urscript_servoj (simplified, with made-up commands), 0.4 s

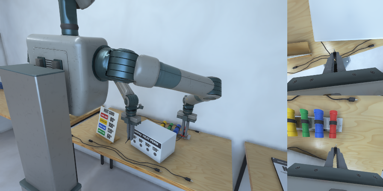R joints 72 45 -106 74 -96 59 -142, 643 -394 95, 0 0 -100, -8 -100 0, 11. L joints 79 -6 -123 106 -111 64 -69, 361 -107 122, 0 0 -100, -17 -98 0, 11. Torso joints 923. Base. Camera -420 -574 739, 84 42 -33, 46 -89 5
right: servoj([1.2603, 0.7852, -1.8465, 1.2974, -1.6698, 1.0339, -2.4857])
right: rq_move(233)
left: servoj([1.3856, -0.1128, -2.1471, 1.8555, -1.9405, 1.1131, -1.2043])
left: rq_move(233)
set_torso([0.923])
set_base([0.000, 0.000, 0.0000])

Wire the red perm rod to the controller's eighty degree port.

right: servoj([1.2060, 0.7348, -1.8508, 1.2130, -1.6733, 0.9819, -2.6135])
right: rq_move(254)
left: servoj([1.2079, -0.1575, -2.1281, 1.6562, -2.0148, 1.1390, -1.3961])
left: rq_move(255)
set_base([0.000, 0.000, -0.0002])
